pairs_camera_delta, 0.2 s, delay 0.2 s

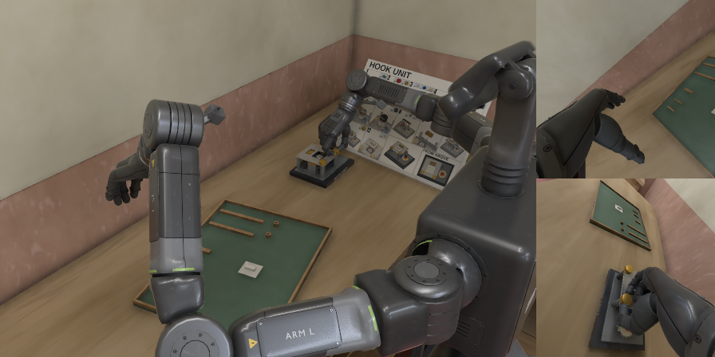R 203 -75 1530, 1 84 54, -77 35 -53, 9, tips 17 30 107, 18 64 108, 6 43 74, -10 40 65, -21 39 59. L -202 48 877, 1 84 55, 78 34 -53, 96, tips 15 12 123, 21 -106 124, 4 -106 125, -13 -107 122, -28 -104 102. Base. Camera 845, -1 -84 -55

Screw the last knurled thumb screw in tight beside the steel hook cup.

R: position x=+1 y=+0 z=+0 rotation rx=+0.6 ry=+31.0 rz=+20.1 grip=-9 thumb thumb_x=+1 thumb_y=+6 thumb_z=-3 index index_x=+1 index_y=-5 index_z=-2 middle middle_x=+0 middle_y=+0 middle_z=-6 ring ring_x=+0 ring_y=+0 ring_z=-4 little little_x=+1 little_y=+1 little_z=-4 | L: position x=+0 y=+0 z=+0 rotation rx=+0.0 ry=+0.0 rz=+0.0 | base forward=+0 left=+0 turn_left=+0.0
